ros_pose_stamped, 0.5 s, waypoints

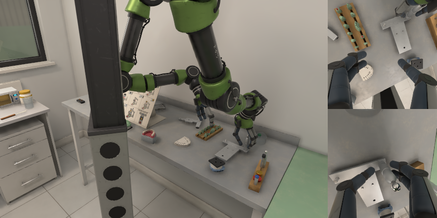R 519 59 45, 11 -23 -97, 41 -88 26, 33, tips 0 -25 145, 12 24 147, -12 25 147. L 345 149 151, 25 -7 -96, 8 -99 9, 69, tips 0 44 145, 12 -43 147, -12 -43 147. Base. Camera -89 -716 639, 22 88 -41, 97 -24 0
right_pose: {position: {x: 0.5188, y: 0.0586, z: 0.0452}, orientation: {x: 0.969, y: 0.213, z: 0.027, w: 0.126}}
right_gripper: {position: 0.0331}
right_thumb: {thumb_x: 0.0000, thumb_y: -0.0253, thumb_z: 0.1455}
right_index: {index_x: 0.0115, index_y: 0.0244, index_z: 0.1466}
right_middle: {middle_x: -0.0115, middle_y: 0.0255, middle_z: 0.1467}
left_pose: {position: {x: 0.3448, y: 0.1495, z: 0.1513}, orientation: {x: 0.990, y: 0.045, z: 0.126, w: 0.040}}
left_gripper: {position: 0.0692}
left_thumb: {thumb_x: 0.0000, thumb_y: 0.0438, thumb_z: 0.1454}
left_index: {index_x: 0.0115, index_y: -0.0425, index_z: 0.1467}
left_middle: {middle_x: -0.0115, middle_y: -0.0425, middle_z: 0.1467}
base: {forward: 0.0000, left: 0.0000, turn_left: 0.000}

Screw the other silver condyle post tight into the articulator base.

right_pose: {position: {x: 0.5176, y: 0.0572, z: 0.0842}, orientation: {x: 0.926, y: 0.357, z: 0.044, w: 0.111}}
right_gripper: {position: 0.0443}
right_thumb: {thumb_x: 0.0000, thumb_y: -0.0310, thumb_z: 0.1453}
right_index: {index_x: 0.0115, index_y: 0.0306, index_z: 0.1466}
right_middle: {middle_x: -0.0115, middle_y: 0.0302, middle_z: 0.1466}
left_pose: {position: {x: 0.3450, y: 0.1497, z: 0.1511}, orientation: {x: 0.990, y: 0.045, z: 0.126, w: 0.040}}
left_gripper: {position: 0.0358}
left_thumb: {thumb_x: 0.0000, thumb_y: 0.0273, thumb_z: 0.1444}
left_index: {index_x: 0.0115, index_y: -0.0275, index_z: 0.1458}
left_middle: {middle_x: -0.0115, middle_y: -0.0275, middle_z: 0.1458}
